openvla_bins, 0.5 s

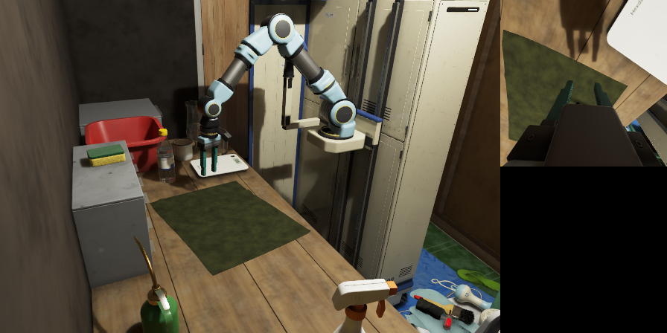R -155 15 1338, -6 92 39, 65 -26 71, 42. Camera 676, 1 -90 -43

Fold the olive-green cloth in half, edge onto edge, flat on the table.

181 116 160 136 71 95 133
